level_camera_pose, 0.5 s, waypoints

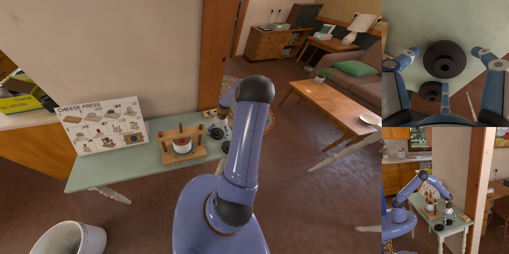R 182 686 526, 0 100 1, 95 -1 30, 111, tips 0 -64 147, 55 32 147, -55 32 147. Base. Camera 716, 0 77 64, 100 0 0
R545671382500600501595499530111t500500500i500500500m500500500 B500500500

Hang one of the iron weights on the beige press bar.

R545675381501600501595499530112t500501500
